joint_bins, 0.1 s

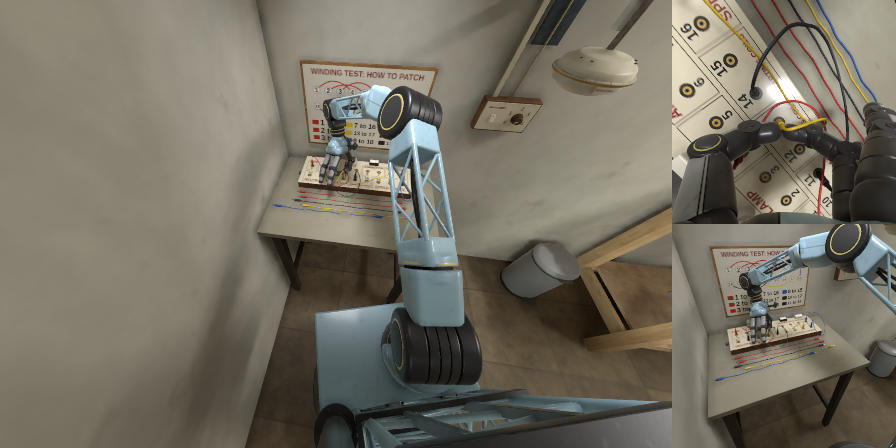R joints 8 61 28 63 -25 85 -107, 820 68 65, -36 -9 -93, -56 81 15, 2, tips 0 -16 157, 30 108 169, 0 9 159, -30 109 169. Torso joints 445. Base. Camera 13 195 786, 58 -7 -81, -12 -99 0

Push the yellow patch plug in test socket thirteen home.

128 128 128 128 128 128 128 37 128 127 128 128 133 124 128 130 128 128 129 126 128 128 128 128
